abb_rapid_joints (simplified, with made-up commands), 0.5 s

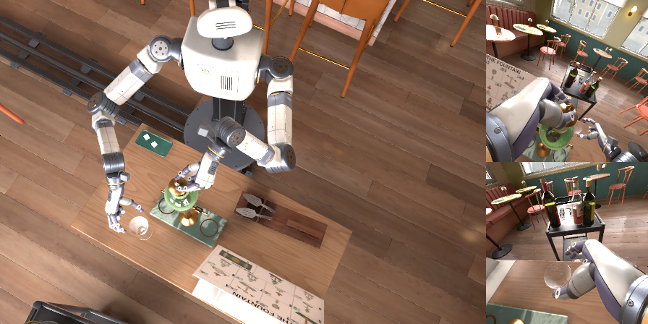R joints 53 39 -40 93 45 -60 77, 708 -185 886, 30 64 -71, 90 -43 0, 79, tips 15 0 124, 24 93 125, 6 93 125, -10 41 66, -21 39 59. L joints 82 13 -32 96 43 -93 92, 620 -1 1181, 29 -77 -58, -94 -35 0, 6, tips 16 -32 124, 16 -61 126, 7 -46 62, -10 -43 56, -22 -42 50. Torso joints 544. Base. Camera 987 220 2407, -36 -4 -93, -21 98 5
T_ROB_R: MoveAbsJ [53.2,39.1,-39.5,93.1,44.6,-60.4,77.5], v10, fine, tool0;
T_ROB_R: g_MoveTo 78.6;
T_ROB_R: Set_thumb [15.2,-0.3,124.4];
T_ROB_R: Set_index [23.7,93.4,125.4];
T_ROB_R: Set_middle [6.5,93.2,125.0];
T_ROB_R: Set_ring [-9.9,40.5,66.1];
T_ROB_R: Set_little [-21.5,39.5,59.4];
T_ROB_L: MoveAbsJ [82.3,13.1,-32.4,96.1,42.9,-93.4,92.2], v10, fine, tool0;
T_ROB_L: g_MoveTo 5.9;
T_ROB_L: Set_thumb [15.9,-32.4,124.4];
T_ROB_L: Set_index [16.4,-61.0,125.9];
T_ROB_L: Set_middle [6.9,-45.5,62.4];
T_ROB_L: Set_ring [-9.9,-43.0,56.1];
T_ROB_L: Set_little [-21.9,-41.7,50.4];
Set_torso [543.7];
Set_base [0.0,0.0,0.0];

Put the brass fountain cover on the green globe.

T_ROB_R: Set_thumb [15.3,-0.3,124.4];
T_ROB_R: Set_index [23.7,93.8,125.3];
T_ROB_R: Set_middle [6.4,93.4,125.0];
T_ROB_R: Set_ring [-10.0,40.3,65.5];
T_ROB_R: Set_little [-21.3,39.5,59.5];
T_ROB_L: MoveAbsJ [80.5,13.3,-32.6,97.5,42.2,-92.5,92.6], v30, fine, tool0;
T_ROB_L: g_MoveTo 0.0;
T_ROB_L: Set_thumb [17.8,-45.4,120.3];
T_ROB_L: Set_index [18.1,-47.2,121.5];
T_ROB_L: Set_middle [6.8,-44.8,63.2];
T_ROB_L: Set_ring [-10.0,-43.2,56.1];
T_ROB_L: Set_little [-21.5,-41.8,50.3];
